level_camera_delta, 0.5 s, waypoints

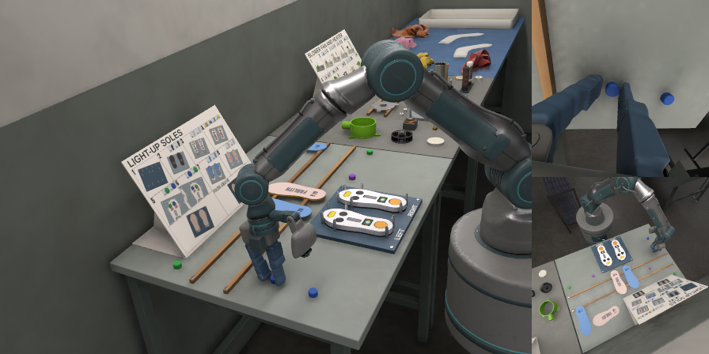R -50 778 976, 14 98 -10, 81 -17 -57, 29. Base. Camera 1594, -5 46 89, 99 10 0

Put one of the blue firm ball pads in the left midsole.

R500500500500500500488 B500500500
